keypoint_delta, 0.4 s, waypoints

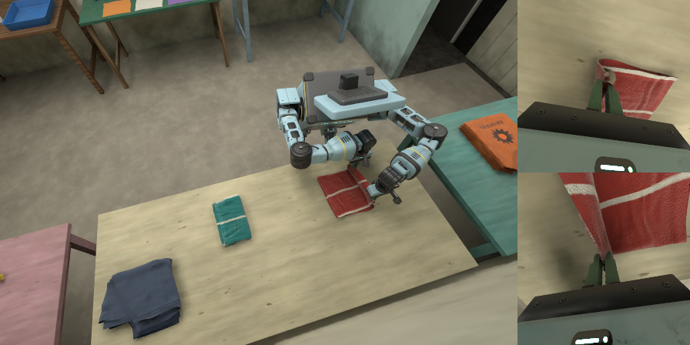R 457 1117 678, 2 100 -7, -96 0 -27, 7. L 513 1115 495, 1 100 0, -96 1 -26, 8. Base. Camera 2000, -3 86 50, 100 4 0

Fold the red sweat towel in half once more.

R499500500496500499505500501 L499500500506500501497500498 B510444501
